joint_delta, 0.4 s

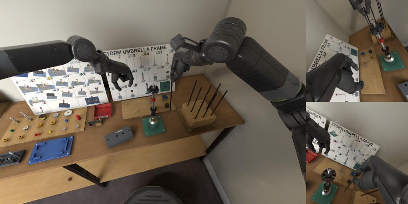R joints 81 36 -55 112 61 -86 58, 503 -68 300, 2 24 -97, 97 21 8, 0, tips 15 38 125, 17 53 126, 6 44 67, -10 41 59, -21 40 54. L joints 111 45 -108 94 109 -46 -12, 537 139 222, 0 0 -100, -57 82 0, 20, tips 15 -22 124, 15 -71 125, 6 -44 75, -10 -41 66, -21 -39 59. Torso joints 256. Base. Head 1 44. Camera 111 2 593, 67 1 -74, 2 -100 0

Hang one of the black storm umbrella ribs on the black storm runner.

R514448464524469471561500t501507498i501493497m500500500r500500501l500499501 L500500500500500500500499t500501500i500500500m500501500r500500500l500500500 B500500500 E499500
